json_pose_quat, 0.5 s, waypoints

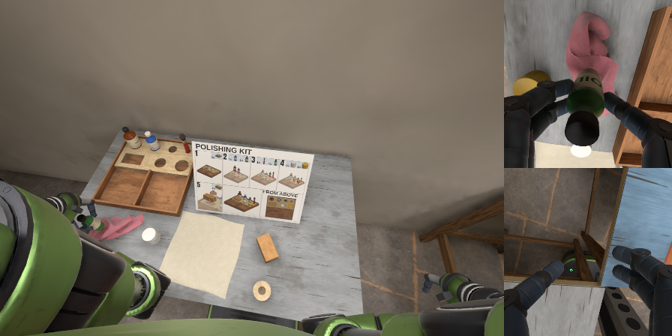R 190 -481 162, -13 -13 -98, -95 -26 16, 53, tips 0 -36 146, 12 34 146, -12 34 146. L 264 598 132, -1 0 -100, 100 2 -1, 28, tips 0 23 144, 12 -23 146, -12 -22 146. Base. Camera 99 12 887, 52 8 -85, 16 -99 0
{"right": {"position": [0.190, -0.481, 0.162], "rotation": [0.092, 0.794, -0.601, -0.013], "gripper": 0.053, "thumb": [0.000, -0.036, 0.146], "index": [0.012, 0.034, 0.146], "middle": [-0.012, 0.034, 0.146]}, "left": {"position": [0.264, 0.598, 0.132], "rotation": [0.002, -0.700, -0.715, 0.004], "gripper": 0.028, "thumb": [0.000, 0.023, 0.144], "index": [0.012, -0.023, 0.146], "middle": [-0.012, -0.022, 0.146]}, "base": [0.000, 0.000, 0.000]}

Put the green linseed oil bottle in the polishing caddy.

{"right": {"rotation": [0.091, 0.794, -0.601, -0.014], "index": [0.012, 0.035, 0.146], "middle": [-0.012, 0.035, 0.146]}, "left": {"position": [0.467, 0.535, 0.123], "rotation": [-0.001, -0.790, -0.612, 0.003], "gripper": 0.013, "thumb": [0.000, 0.011, 0.140], "index": [0.012, -0.012, 0.143], "middle": [-0.012, -0.012, 0.143]}}
